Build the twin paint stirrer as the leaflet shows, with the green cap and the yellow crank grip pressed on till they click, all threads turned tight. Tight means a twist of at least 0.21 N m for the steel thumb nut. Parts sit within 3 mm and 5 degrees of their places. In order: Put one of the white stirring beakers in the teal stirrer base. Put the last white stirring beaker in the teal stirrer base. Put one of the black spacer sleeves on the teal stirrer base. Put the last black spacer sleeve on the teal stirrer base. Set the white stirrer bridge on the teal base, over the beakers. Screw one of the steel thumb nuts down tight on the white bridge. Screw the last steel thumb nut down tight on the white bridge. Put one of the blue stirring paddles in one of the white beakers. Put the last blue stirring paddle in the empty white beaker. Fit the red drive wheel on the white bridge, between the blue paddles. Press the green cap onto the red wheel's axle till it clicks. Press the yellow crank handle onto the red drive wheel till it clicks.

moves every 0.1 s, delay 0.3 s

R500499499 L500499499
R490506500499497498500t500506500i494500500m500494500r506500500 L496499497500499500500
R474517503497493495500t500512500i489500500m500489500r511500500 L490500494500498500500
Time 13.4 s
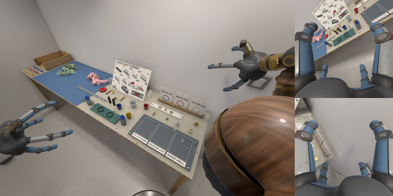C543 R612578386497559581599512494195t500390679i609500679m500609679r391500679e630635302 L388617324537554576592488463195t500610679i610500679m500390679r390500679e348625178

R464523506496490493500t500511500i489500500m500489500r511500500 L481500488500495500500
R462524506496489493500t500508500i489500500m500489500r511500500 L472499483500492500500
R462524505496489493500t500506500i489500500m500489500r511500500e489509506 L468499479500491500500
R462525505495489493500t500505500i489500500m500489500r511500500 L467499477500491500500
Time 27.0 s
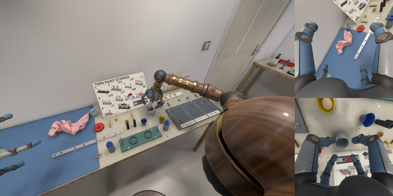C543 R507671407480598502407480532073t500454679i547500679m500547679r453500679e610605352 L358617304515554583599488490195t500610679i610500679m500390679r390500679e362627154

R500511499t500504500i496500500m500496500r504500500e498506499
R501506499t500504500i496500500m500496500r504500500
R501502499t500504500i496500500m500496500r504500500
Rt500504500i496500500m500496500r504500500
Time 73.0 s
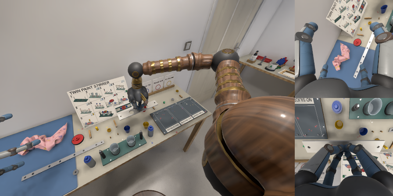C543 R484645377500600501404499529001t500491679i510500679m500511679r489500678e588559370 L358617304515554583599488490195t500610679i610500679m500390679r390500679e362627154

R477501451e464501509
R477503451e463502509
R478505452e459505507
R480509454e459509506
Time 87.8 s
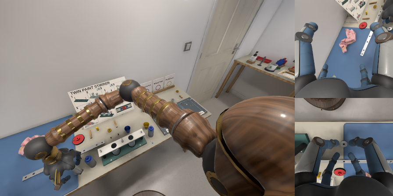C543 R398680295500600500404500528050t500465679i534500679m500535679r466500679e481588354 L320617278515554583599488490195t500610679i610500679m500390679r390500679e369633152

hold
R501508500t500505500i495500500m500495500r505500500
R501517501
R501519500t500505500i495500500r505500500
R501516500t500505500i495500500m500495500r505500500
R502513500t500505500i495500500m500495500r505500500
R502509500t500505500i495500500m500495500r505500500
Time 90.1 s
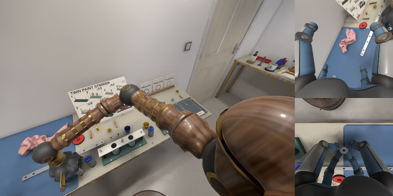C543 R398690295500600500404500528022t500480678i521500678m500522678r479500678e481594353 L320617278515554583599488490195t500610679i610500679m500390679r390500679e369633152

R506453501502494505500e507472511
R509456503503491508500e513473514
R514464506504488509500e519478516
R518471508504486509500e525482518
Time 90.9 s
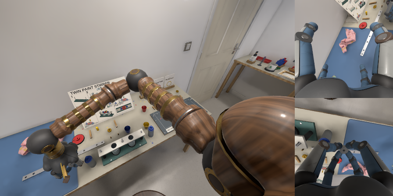C543 R403663298485599505402484509022t500480678i521500678m500522678r479500678e491577363 L320617278515553583599488490195t500610679i610500679m500390679r390500679e369633152

R525489513503483498500
R526492514503483498500
R525493514504483499500
R525496513504483498500e524488509
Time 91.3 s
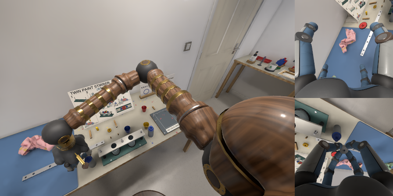C543 R412655303479598506403481483022t500480678i521500678m500522678r479500678e503570369 L320617278515553583599488490195t500610679i610500679m500390679r390500679e369633152

R524498513503484497500e519488505
R521500512501485494500e515492504
R518502510499486491500e508495502
R514503508499487489500e498495499
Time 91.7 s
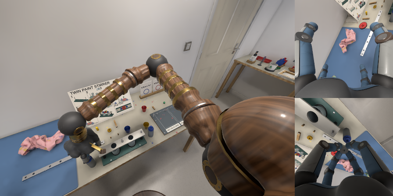C543 R423653309480598506411484457022t500480678i521500678m500522678r479500678e514565373 L320617278515553583599488490195t500610679i610500679m500390679r390500679e369633152

R512506507498488488500e493499498
R508510504498491491500e491503497
R504512501499495495500
R502508500500498498500
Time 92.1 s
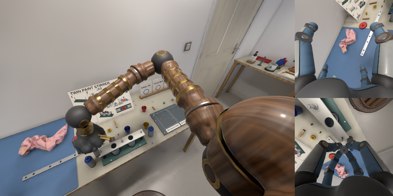C543 R431654314490600503422494438022t500480678i521500678m500522678r479500678e518561374 L320618278515554583599488490195t500610679i610500679m500390679r390500679e369633152

hold
hold
hold
hold
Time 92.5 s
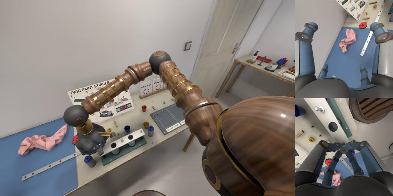C543 R433657315500600500428500431022t500480678i521500678m500522678r479500678e516562374 L320617278515554583599488490195t500610679i610500679m500390679r390500679e369632152

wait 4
R502501499
R502503500
R502504500i482499490m501483491r516500492
R502505500
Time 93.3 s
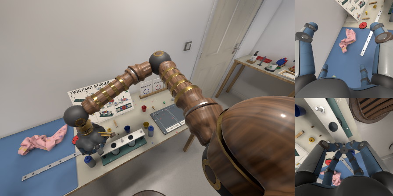C543 R433657315500600501427500431022t500480678i521500678m500522678r479500678e516562374 L320617278515554583599488490195t500610679i610500679m500390679r390500679e369633152

R502505499
R501505499
R501505500
R501505500
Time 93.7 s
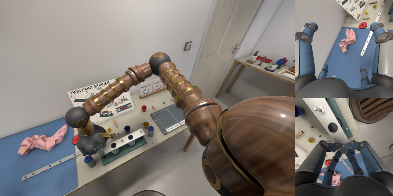C543 R433660315500600501427500431022t500480678i521500678m500522678r479500678e516564374 L320617278515554583599488490195t500610679i610500679m500390679r390500679e369633152

R501504500
R501504499
R502505499
R502505500
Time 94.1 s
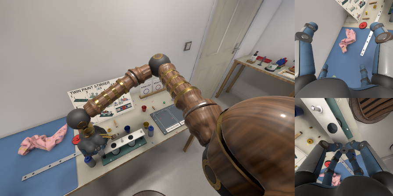C543 R433662315500600500427500431022t500480678i521500678m500522678r479500678e516565374 L320617278515554583599488490195t500610679i610500679m500390679r390500679e369633152

R501505500
R501504500
hold
R502499500
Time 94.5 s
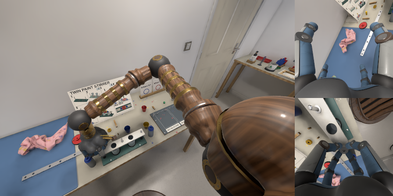C543 R433665315500600500427500431022t500480678i521500678m500522678r479500678e516567374 L320617278515554583599488490195t500610679i610500679m500390679r390500679e369633152

hold
hold
hold
hold
hold
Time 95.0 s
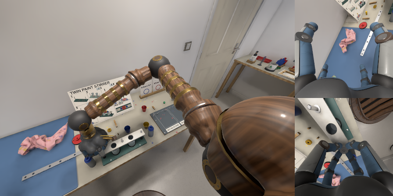C543 R433665315500600500427500431022t500480678i521500678m500522678r479500678e516567374 L320617278515554583599488490195t500610679i610500679m500390679r390500679e369633152

R502500500500507500500
R502500500500516500500
R502500500500526500500
R502500500500534500500e499504500
R502500500500541500500
R502500500500545500500e500507500
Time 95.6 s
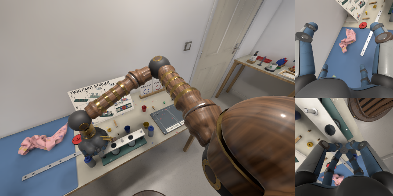C543 R433665315500600500420500440022t500480678i521500678m500522678r479500678e516568374 L320617278515554583599488490195t500610679i610500679m500390679r390500679e369633152

R502500501500547500500
R502500501500547500500e501509500
R502500500500547500500
R502500500500547500500e501509500
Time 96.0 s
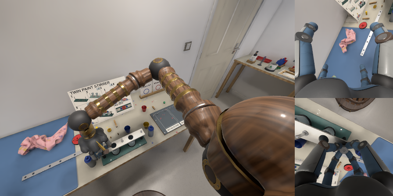C543 R433665315500600500400500495022t500480678i521500678m500522678r479500678e517571374 L320617278515554583599488490195t500610679i610500679m500390679r390500679e369632152

R502500501500547500500
R502500501500547500500e501507500
R502500501500548500500
R502500501501547500500
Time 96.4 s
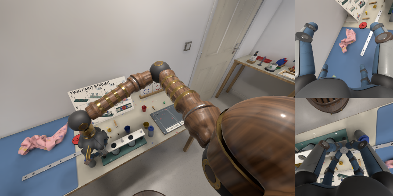C543 R433665315500600500421500562022t500480678i521500679m501522678r479500678e517575374 L320617278515554583599488490195t500610679i610500679m500390679r390500679e369633152

R502500501501547500500e499508499
R502500500500547500500i482501490m498484491r515500492
R502500500500538500500
R502500501500520500500
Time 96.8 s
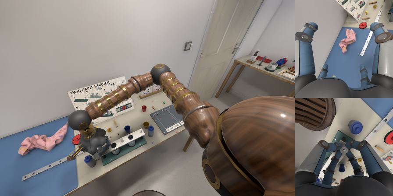C543 R433665316500600500481500598022t500479678i521499679m501521678r479500678e518579374 L320617278515553583599488490195t500610679i610500679m500390679r390500679e369633152

hold
R503500500501500500500
hold
hold
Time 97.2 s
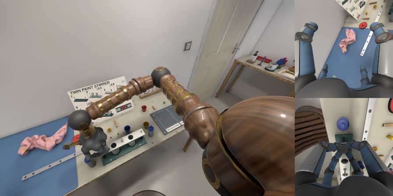C543 R433665315500600499534501594022t500479679i521499678m500521678r479499678e519582374 L320617278515554583599488490195t500610679i610500679m500390679r390500679e369632152

R502499500500500500500
hold
hold
hold
R502500500500496500500t500508496i488501494m500490495r510500495
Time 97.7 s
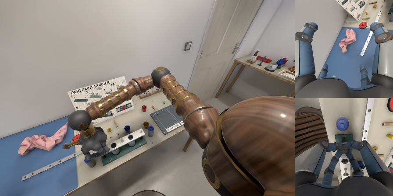C543 R433665315500600500534500594022t500479679i521499678m500521678r479499678e519582374 L320617278515554583599488490195t500610679i610500679m500390679r390500679e369632152

R502500500500491500500t500502499i497500499m500498499r502500499
R503500500501484500500t500499500i501500500m500501500r499500500
R503500500501477500500t500498500i501499500m500501500r499500500
R502500500500467500500t500498500i502499500m500502500r498501500e497492500
R501500499500457500500t500498499i502499499m500503500r497501500
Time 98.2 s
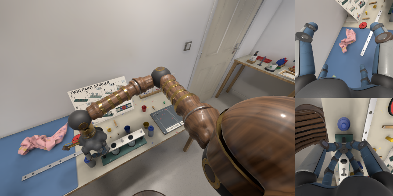C543 R433665315500600500526500597024t500478679i522500679m500522678r478499679e519582374 L320617278515554583599488490195t500610679i610500679m500390679r390500679e369632152

R501499499500453500500t500495499i505500499m500506500r494501500e496489500
R502499499500453500500t500495499i505500499
R501499499500453500500t500497500r496500500e497491500
R501499499500453500500i501500501
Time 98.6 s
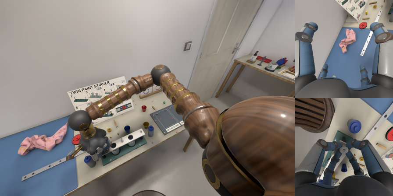C543 R433665315500600500471500596030t500475679i525499679m500524678r476499678e519579374 L320617278515554583599488490195t500610679i610500679m500390679r390500679e369632152

R501499500500453500500t500500501m500501501e497490500
R501499500500453500500
R501499500500454500500e496491499
R502499500500454500500
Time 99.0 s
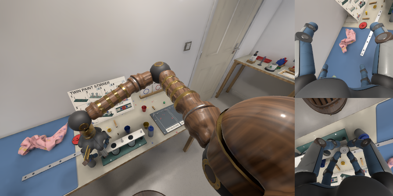C543 R434665315500600500415500553038t500471678i530499679m500528678r472500678e518575374 L320617278515554583599488490195t500610679i610500679m500390679r390500679e369633152

R502500500500453500500
R501500499500453500500e496494499
R501499499500453500500
R501499500500453500500e495492498
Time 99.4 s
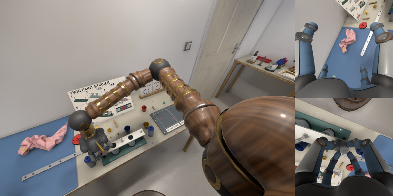C543 R434665315500600500401500485039t500471679i529499679m500529679r471500678e517571374 L320617278515554583599488490195t500610679i610500679m500390679r390500679e369632152

R501499500500453500500
R501499500500453500500e497495499
R502499499500453500500
R502499499500454500500e497495499
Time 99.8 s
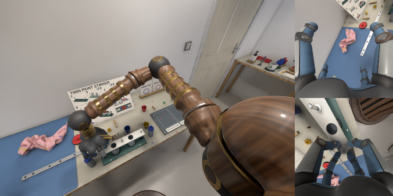C543 R433665315500600500429500429039t500471679i529499679m500529679r471500678e516568374 L320617278515554583599488490195t500610679i610500679m500390679r390500679e369632152

R501499500500454500500e497493499
R501499500500453501500
R501500499500453501500e498495499
R501499500500453500500
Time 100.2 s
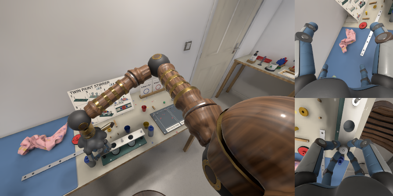C543 R434665315500600500502500400039t500471679i529499679m500529679r471500678e515565373 L320616278515554583599488490195t500610679i610500679m500390679r390500679e368632152

R502499500500453500500e497494499
R502500499500453500500
R501499499500453500500
R501500499500453500500e499497500
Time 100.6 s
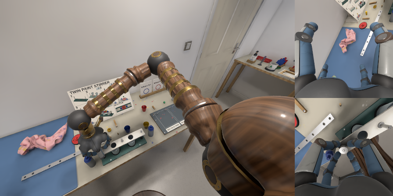C543 R433664315500600500568500426039t500471679i529499679m500529679r471500678e514562373 L320616278515554583599488490195t500610679i610500679m500390679r390500679e368632152

R501499500500453501500
R502499500500454500500e498496499
R502499500500463500500
R501499500500481500500
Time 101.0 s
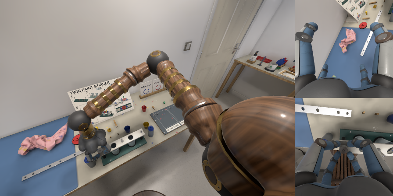C543 R433665315500600500599500489039t500471679i529499679m500529679r471500678e514561373 L320617278515554583599488490195t500610679i610500679m500390679r390500679e369632152

hold
hold
hold
R501499499500504500500t500506500i494501500m500494500r504500501
